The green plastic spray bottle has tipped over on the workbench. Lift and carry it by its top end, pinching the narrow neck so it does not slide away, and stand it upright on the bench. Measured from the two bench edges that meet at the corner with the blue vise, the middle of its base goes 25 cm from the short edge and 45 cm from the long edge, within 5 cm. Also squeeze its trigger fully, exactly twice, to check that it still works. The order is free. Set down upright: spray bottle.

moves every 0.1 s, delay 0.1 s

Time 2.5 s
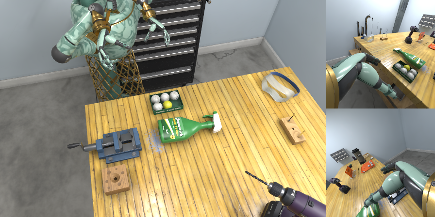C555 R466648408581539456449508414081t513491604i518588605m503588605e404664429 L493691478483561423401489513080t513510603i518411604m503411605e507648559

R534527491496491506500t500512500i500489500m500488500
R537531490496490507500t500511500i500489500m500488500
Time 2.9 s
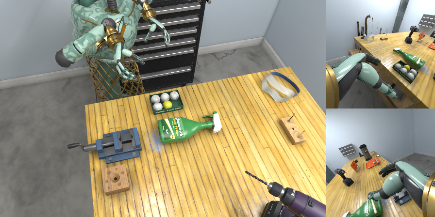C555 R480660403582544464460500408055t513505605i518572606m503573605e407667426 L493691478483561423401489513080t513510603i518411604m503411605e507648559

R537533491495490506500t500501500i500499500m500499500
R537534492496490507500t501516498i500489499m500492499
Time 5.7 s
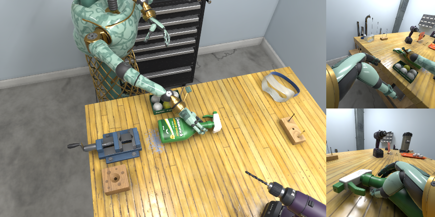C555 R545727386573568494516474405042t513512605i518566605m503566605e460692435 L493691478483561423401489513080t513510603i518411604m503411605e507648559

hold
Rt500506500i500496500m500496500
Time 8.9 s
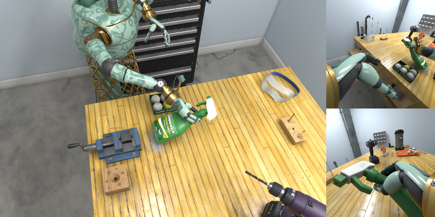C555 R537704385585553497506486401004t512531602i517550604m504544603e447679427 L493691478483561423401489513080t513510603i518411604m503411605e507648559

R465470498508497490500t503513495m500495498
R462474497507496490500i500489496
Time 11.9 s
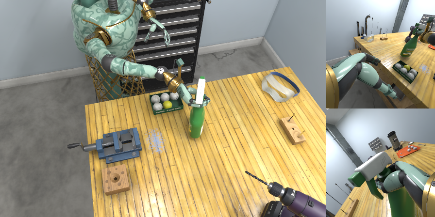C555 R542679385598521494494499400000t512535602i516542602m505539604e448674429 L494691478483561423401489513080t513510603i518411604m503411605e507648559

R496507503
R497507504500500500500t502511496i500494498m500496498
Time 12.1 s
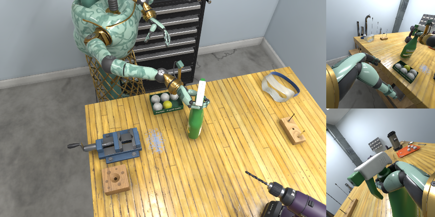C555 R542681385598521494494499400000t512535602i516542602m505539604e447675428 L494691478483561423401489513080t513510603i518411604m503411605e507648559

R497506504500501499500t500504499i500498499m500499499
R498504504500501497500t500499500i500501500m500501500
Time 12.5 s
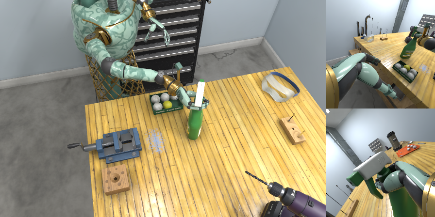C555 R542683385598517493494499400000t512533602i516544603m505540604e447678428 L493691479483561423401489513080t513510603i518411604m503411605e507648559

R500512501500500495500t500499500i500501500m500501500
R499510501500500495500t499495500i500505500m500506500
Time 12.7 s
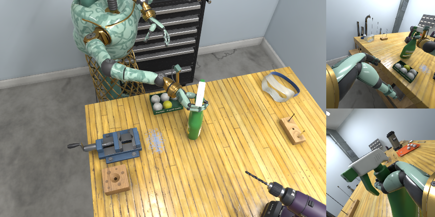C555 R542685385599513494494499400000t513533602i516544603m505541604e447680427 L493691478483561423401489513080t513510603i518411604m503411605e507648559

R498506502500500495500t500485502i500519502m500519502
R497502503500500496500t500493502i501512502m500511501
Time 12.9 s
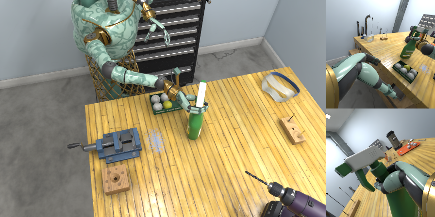C555 R542687385599510494494499400002t512531602i516547603m505544604e447683426 L494691478483561423401489513080t513510603i518411604m503411605e507648559

R494500503500501498500t500488502i501515502m500514501
R491499503t500495501i501504501m499506500
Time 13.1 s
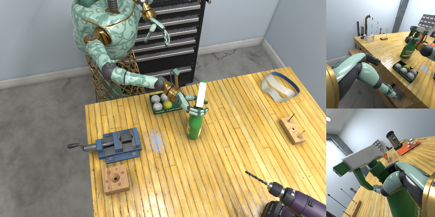C555 R541688385600507493493500400020t512523604i517558605m505554605e447684426 L493691478483561423401489513080t513510603i518411604m503411605e507648559

R487499503500502500500t500487500i500511500m499513500
R484499503500503500500t501497500i500502500m499504500
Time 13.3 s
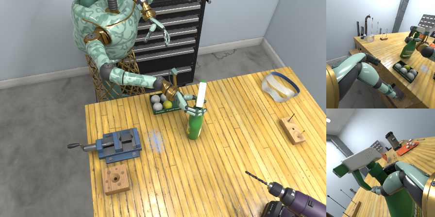C555 R539687386599507492492500400029t512519604i517562605m504559605e445684425 L493691478483561423401489513080t513510603i518411604m503411605e507648559

R485498504500504500500t501490500i500509500m499510500
R487499506500504500500t500497500i500503500m499503500
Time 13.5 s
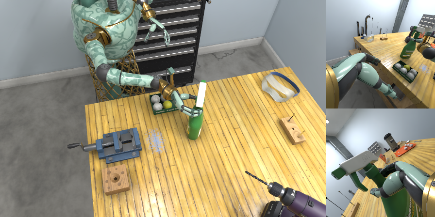C555 R536687386599507489489500401038t512515604i517566605m504564605e442684424 L493691478483561423401489513080t513510603i518411604m503411605e507648559

R491499507500504500500t500489500i500511500m500511500
R495499507500504500500t500483500i500513501m500516500
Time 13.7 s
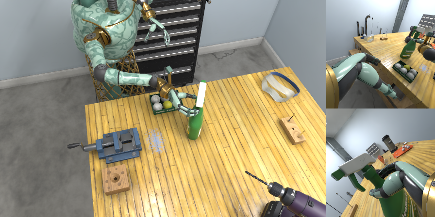C555 R533687387599507486486500401046t513511604i517570605m503568605e440683423 L493691478483561423401489513080t513510603i518411604m503411605e507648559

R497499505t500485500i500512500
hold
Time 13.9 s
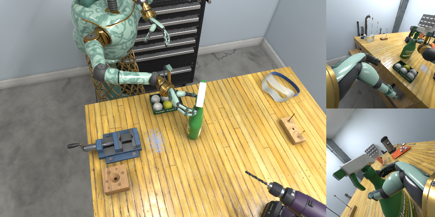C555 R532687388598507484484500401066t513501605i517580606m503578606e439683423 L493691478483561423401489513080t513510603i518411604m503411605e507648559

R499499502i500502499
hold
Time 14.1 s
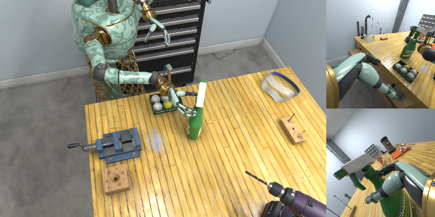C555 R532687388598507484484500401075t513495605i517583606m503583605e439683423 L493691478483561423401489513080t513510603i518411604m503411605e507648559

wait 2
R499499503
R499499504
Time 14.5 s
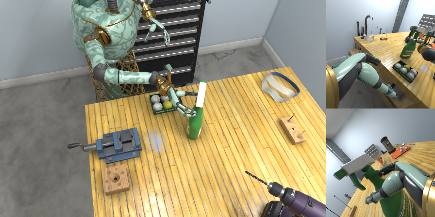C555 R532687388598507484484500401076t513495604i518584605m503584605e439683423 L493691478483561423401489513080t513510603i518411604m503411605e507648559

hold
hold
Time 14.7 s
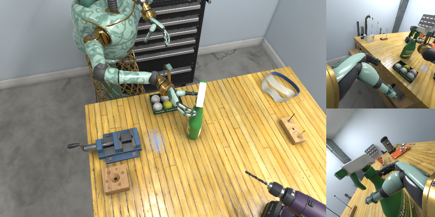C555 R532687388598507484484500401076t513495604i518584605m503584605e439683423 L493691478483561423401489513080t513510603i518411604m503411605e507648559

hold
R501499502500501500500
R503499502500502500500
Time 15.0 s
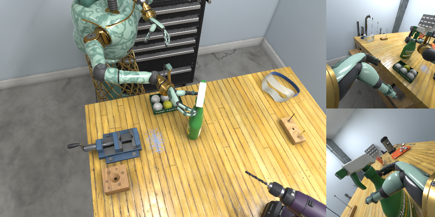C555 R532687388598507484484500401076t513495604i518584605m503584605e439683423 L493691478483561423401489513080t513510603i518411604m503411605e507648559

R503497503500502500500
R503494503500503500500
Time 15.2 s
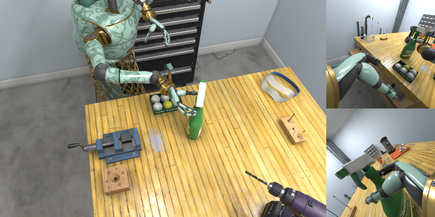C555 R533687388598507482482500402076t513495604i518584605m503584605e440683423 L493691478483561423401489513080t513510603i518411604m503411605e507648559

R503490503
R503487503499502500500
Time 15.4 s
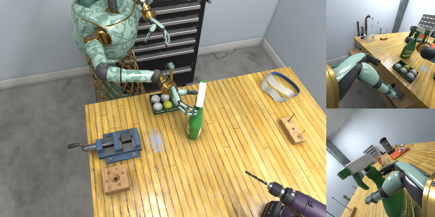C555 R534686388598507480480500402076t513495604i518584605m503584605e442682424 L493691478483561423401489513080t513510603i518411604m503411605e507648559

R501487502
R500490502
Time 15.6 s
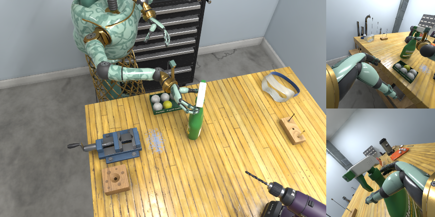C555 R535683389597507479479500402076t513495604i518584605m503584605e443681425 L493691478483561423401489513080t513510603i518411604m503411605e507648559

hold
hold
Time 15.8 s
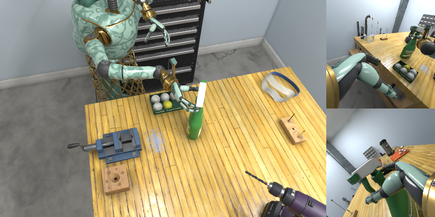C555 R535681389597507478478500402076t513495604i518584605m503584605e443680425 L493691478483561423401489513080t513510603i518411604m503411605e507648559

hold
Rt500508500i500491500m500492500
Rt500512500i500488500m500488500
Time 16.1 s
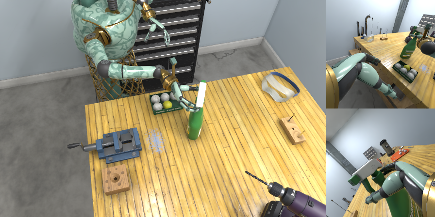C555 R535681389597507478478500402076t513495604i518584605m503584605e443680425 L493691478483561423401489513080t513510603i518411604m503411605e507648559

Rt500511500i500488500m500488500
Rt500510500i500489500m500488500
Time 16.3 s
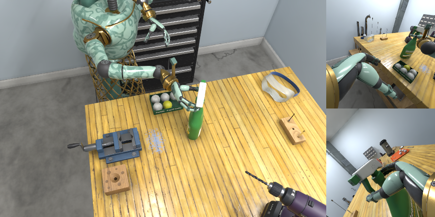C555 R535681389597507478478500402063t513501605i517576605m503577605e443680425 L493691478483561423401489513080t513510603i518411604m503411605e507648559

Rt500497500i500501500m500488500
R498499502t500508500i500496500m500499500
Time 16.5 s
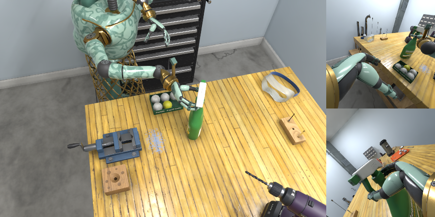C555 R535681389597507478478500402057t513503605i518574605m503572605e443680425 L493691478483561423401489513080t513510603i518411604m503411605e507648559

Rt501524498i500488499m500497499
Rt503538494i500479498m500493498
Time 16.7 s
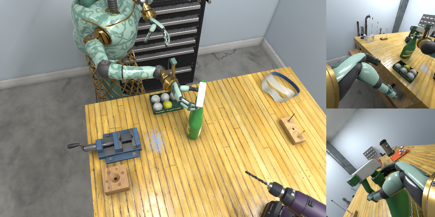C555 R535681388597507478478500402058t512501605i518573605m503570606e443680425 L493691478483561423401489513080t513510603i518411604m503411605e507648559

Rt503537492i499477496m500489497
Rt505532490i499472494m500484496
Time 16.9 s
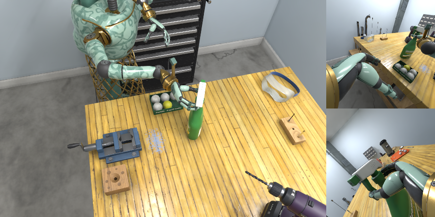C555 R535681388597507478478500402047t511512605i518571605m503570605e443680425 L493691478483561423401489513080t513510603i518411604m503411605e507648559

Rt505530490i499471493m500482496
R499499502t506530490
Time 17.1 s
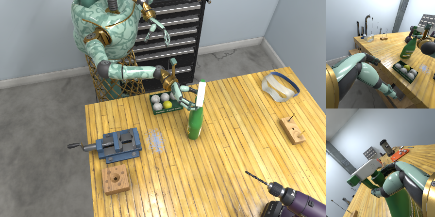C555 R535681388597507478478499402041t510516604i518569605m503568605e443680425 L493691478483561423401489513080t513510603i518411604m503411605e507648559

R499499501m500485497
R499499501t507534489i499476494m500487497
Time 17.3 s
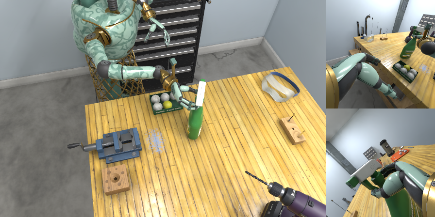C555 R535681388597507478478499402040t510513604i518567605m503565605e443680425 L493691478483561423401489513080t513510603i518411604m503411605e507648559

R498498500
hold
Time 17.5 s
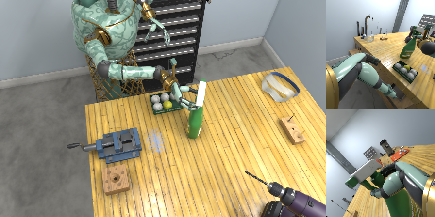C555 R535681388597507479479499402040t510512604i518566605m503564605e443680425 L493691478483561423401489513080t513510603i518411604m503411605e507648559

R498499500
R498499500
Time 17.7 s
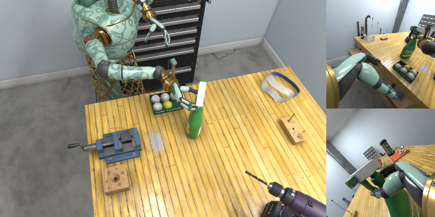C555 R535681388597507479479499402040t510512604i518566605m503564605e443680425 L494691478483561423401489513080t513510603i518411604m503411605e507648559

R498499500t508535489m501489497
hold
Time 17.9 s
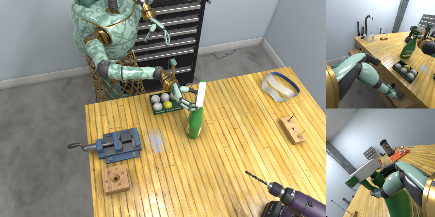C555 R535681387597507479479499402040t511512604i518566605m503564605e443680425 L493691478483561423401489513080t513510603i518411604m503411605e507648559

hold
hold
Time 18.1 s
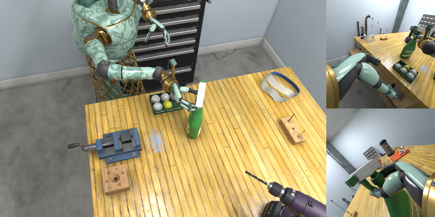C555 R535681387597507478478499402040t512512605i518566605m504564605e443680425 L493691478483561423401489513080t513510603i518411604m503411605e507648559

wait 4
R498498502
hold
hold
hold
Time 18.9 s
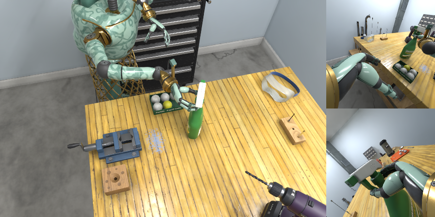C555 R534681387597507478478499402040t512512605i518566605m504564605e443680425 L493691478483561423401489513080t513510603i518411604m503411605e507648559

R498498504t504519497i499488498m500494499
R499498505t501500500i500499500m500499500
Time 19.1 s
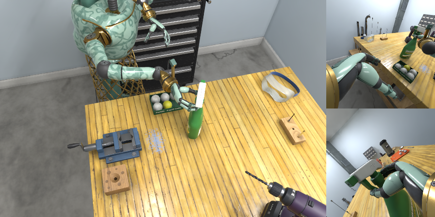C555 R534681387597507478478499402040t512512605i518566605m504564605e443680425 L493691478483561423401489513080t513510603i518411604m503411605e507648559

R499498505t500499500i500501500m500501500
R499498506t501498500i500503500m500503500
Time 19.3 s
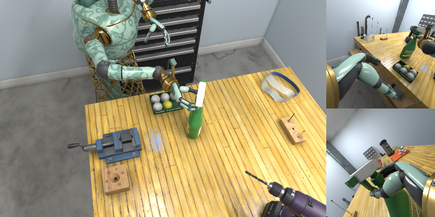C555 R535680388597507478478499402046t511508605i517568605m504565605e442679425 L493691478483561423401489513080t513510603i518411604m503411605e507648559

R499499506501500500500t501502500i500502500m500503500
R499499505t502499500i500505500m500506500
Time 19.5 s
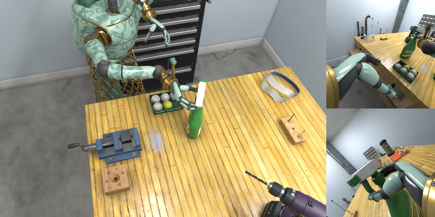C555 R535680389597507478478500402055t511503604i517571605m503569606e443679425 L493691478483561423401489513080t513510603i518411604m503411605e507648559

R499499504t502493499i501514499m500514499
R499500504t503493500i501515499m500516499
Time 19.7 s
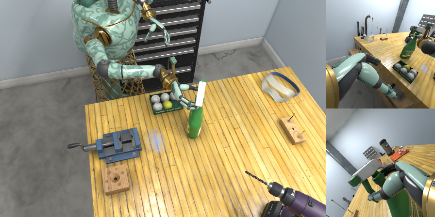C555 R535680389597507479478500402059t511502604i517574605m503572606e443679425 L493691478483561423401489513080t513510603i518411604m503411605e507648559

Rt503494500i500509500m500508500
R500501502500499500500t501499500i500498500m500501500
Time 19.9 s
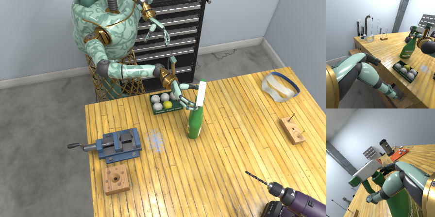C555 R535680390597507478478500402076t513496604i518586605m503584605e443679425 L493691478483561423401489513080t513510603i518411604m503411605e507648559

R500500502t500502500m500497500
Rt499502500
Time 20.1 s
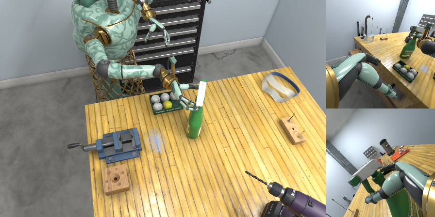C555 R535680390598507479479501402075t514496604i518583606m503583605e443679425 L493691478483561423401489513080t513510603i518411604m503411605e507648559

Rt499506500i500498500m500496500
Rt499513500i500490500m500488500
Rt500514500i500487500m500488500
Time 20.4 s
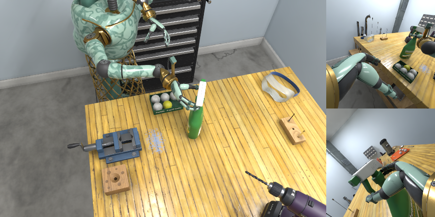C555 R535680390598507479479501402069t513499604i518581605m503580605e443679425 L493691478483561423401489513080t513510603i518411604m503411605e507648559

Rt500513500i500488500m500488500
Rt500502500i500499500m500498500
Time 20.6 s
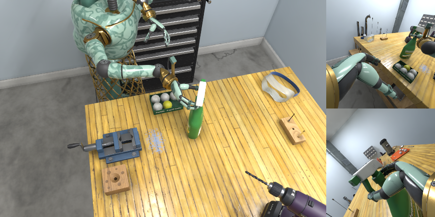C555 R535680390598507479479500402058t513504604i518575605m503573605e443679425 L493691478483561423401489513080t513510603i518411604m503411605e507648559

Rt501515499i500492500m500497499
Rt502529496i499484499m500493498
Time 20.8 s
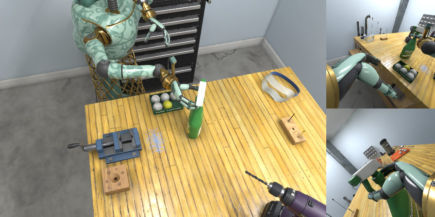C555 R535680390598507479479501402056t512504604i518574605m503572606e443679425 L493691478483561423401489513080t513510603i518411604m503411605e507648559

Rt503540492i499476497m500489498
Rt504534492i499476497m500488498
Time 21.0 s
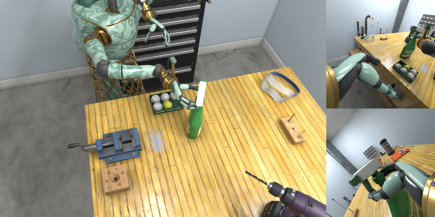C555 R535680390598507479479500402052t512508604i518573605m503572605e443679425 L493691478483561423401489513080t513510603i518411604m503411605e507648559

R499499502t505530491i499472494m500483497
Rt506530490
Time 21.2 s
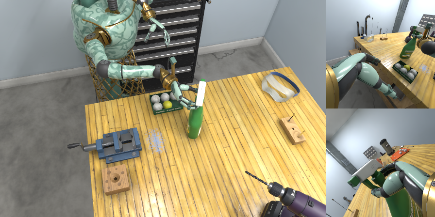C555 R535680389598507479479500402042t511516604i518571605m503570605e443679425 L493691478483561423401489513080t513510603i518411604m503411605e507648559

R499499502t506531490
R498499501t507533489m500486497
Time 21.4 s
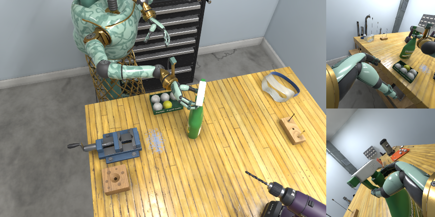C555 R535680389598507479479500402041t510514604i518569605m503567605e443679425 L493691478483561423401489513080t513510603i518411604m503411605e507648559

R498499500
hold
